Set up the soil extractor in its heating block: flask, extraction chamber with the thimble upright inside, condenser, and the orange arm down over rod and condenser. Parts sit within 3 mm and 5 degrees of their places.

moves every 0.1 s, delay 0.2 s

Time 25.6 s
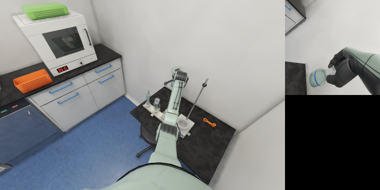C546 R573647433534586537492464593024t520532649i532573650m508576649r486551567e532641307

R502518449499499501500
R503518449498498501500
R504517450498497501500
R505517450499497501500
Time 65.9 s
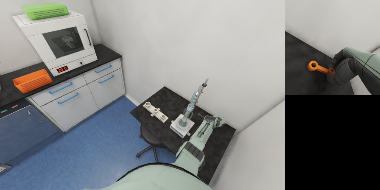C546 R652713370524597505585477546017t519537648i531573650m508573650r487549575e556641291

Rr500501497
hold
R501499500r500501497
hold
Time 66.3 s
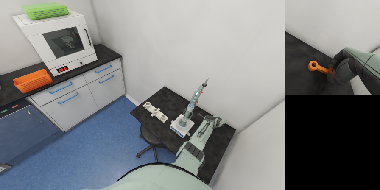C546 R652713370524597505585477546017t519537648i531573650m507573649r487550571e556641291

hold
Rm500494498r500501498
hold
R500499500
R500494500e500493500
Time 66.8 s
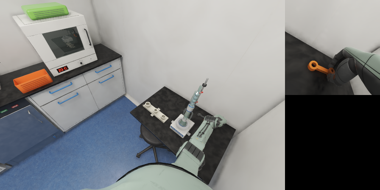C546 R652713370524597505585477546017t519537648i531573650m508573649r487551567e556641291

R500488500e501486500
R500482500e501481500
R499477500e499481499
R499472500e498481498
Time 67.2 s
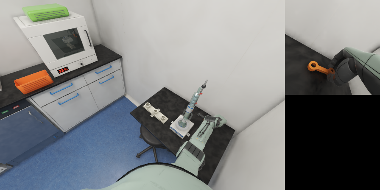C546 R653713370524597505585476546017t519537648i531573650m508573649r487551567e556640291

R500474500e499480499
R500479500e501479500
R500480500e501479500
R500480500e500479500
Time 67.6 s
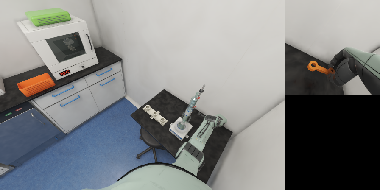C546 R653711370524597505585476546017t519537648i531573650m508573649r487551567e556641291

R500480500e500479500
R500480500e500480500
R500480500e500481500
R500481500e500481500
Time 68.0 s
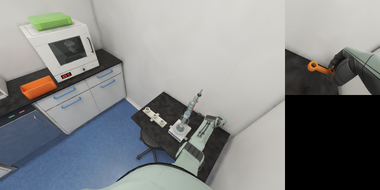C546 R653711370524597505585476546017t519537648i531573650m508573649r487551567e556641291

R500482500e500480500
R500480500e500480500
R500480500e500480500
R499481500e500480500
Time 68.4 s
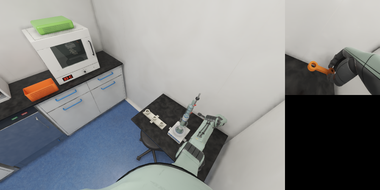C546 R653711370524597505585476546017t519537648i531573650m508573649r487551567e556641291

R500485500e501478501
R500491500e502483501
hold
R500500500t501515496i499491497
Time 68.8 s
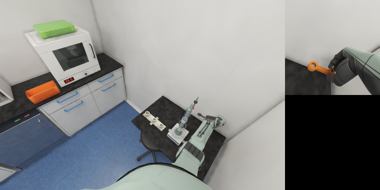C546 R653713370524597505585477546017t519537648i531573650m508573649r487551567e556640291

hold
hold
R498491500500497500500
R496482500500494500500
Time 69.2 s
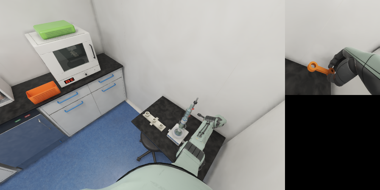C546 R652713370524597505585477546017t519537648i531572650m508573649r487551567e556640291

R494471499500490500500
R491462498500487501500
R490454498501484501500
R490450499501482501500
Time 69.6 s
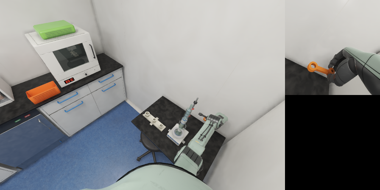C546 R650701370523597508578477558017t519537648i531572650m508573649r487551567e553646285

R489449499500482501500
R489448499500481501500
R489448499500481501500
R490448499500482501500
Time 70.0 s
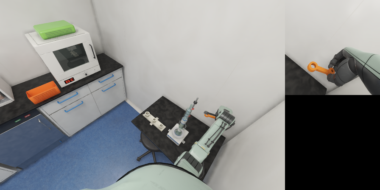C546 R644679370520597515559476577017t519537648i531572650m508573649r487551567e554647281

R489449500500482501500
R488450500500481501500
R486453500499481501500
R484456500499481501500
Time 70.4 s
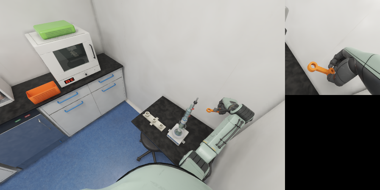C546 R639657370515597520535476590017t519537648i531572650m508573649r487551567e561642282

R481459502500481502500
R479463503500482502500
R476467504499482501500
R473472505499481501500
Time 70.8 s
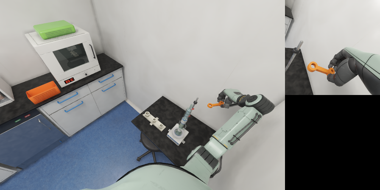C546 R630639371509597523509476597017t519537648i531572650m508573649r487551567e568635285

R469478506500481501500t503515496
R465484507500482502500
R461489509499482502500
R460493510499482501500
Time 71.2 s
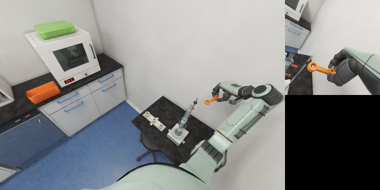C546 R616629373502597524481476595017t519536648i531572650m508572649r487551567e570630290

R461496510499483501500
R465497508499485501500
R475502506500489501500
R487507503500494501500
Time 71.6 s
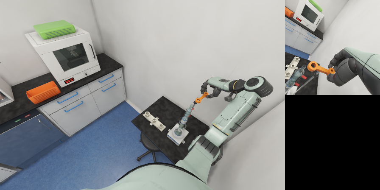C546 R599627377496597523458478588017t520536648i531572650m508572649r487551567e567629295

R495507501
R499503500500499501500
hold
hold
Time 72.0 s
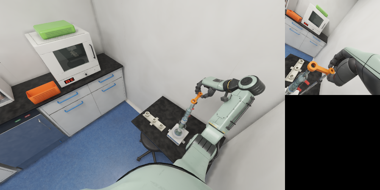C546 R596629378494597523453477585017t520536648i531572650m508572649r487551567e566630295

hold
R499502501498500500500
R499504501497500499500
R499505502497500499500
R499505502497499499500
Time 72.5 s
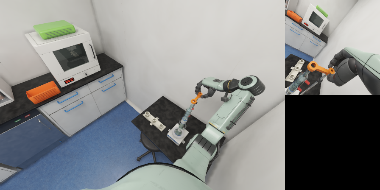C546 R596630378494598521453479585017t520536648i531572650m508572649r487551567e566630296

R499505501
R500505500
R500505500
R500505500
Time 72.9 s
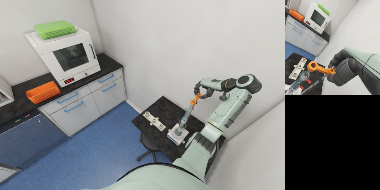C546 R595632379495598518452482586017t520536648i531572650m508572649r487551567e565629296

R500506500
R500507500
R500507500
R500506500
